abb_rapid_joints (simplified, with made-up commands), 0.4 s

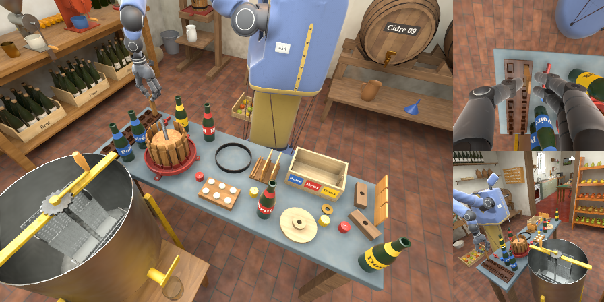R joints 21 129 -52 130 -48 15 36, 318 -691 151, 1 4 -100, 27 96 4, 19, tips 0 -22 177, 15 20 178, -15 20 178. Torso joints 610. Base. Camera 1216 -144 824, -65 -10 -75, -17 99 1
MoveAbsJ [21.4,129.3,-51.8,129.8,-47.8,15.0,36.0], v10, fine, tool0;
g_MoveTo 19.4;
Set_thumb [0.0,-21.8,176.9];
Set_index [15.2,20.1,177.8];
Set_middle [-15.2,20.1,178.1];
Set_torso [609.9];
Set_base [0.0,0.0,0.0];

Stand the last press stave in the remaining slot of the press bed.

MoveAbsJ [21.3,128.9,-52.1,129.9,-47.7,14.4,36.0], v20, fine, tool0;
g_MoveTo 19.9;
Set_thumb [0.0,-21.9,176.9];
Set_index [15.2,20.2,177.7];
Set_middle [-15.2,20.2,178.0];
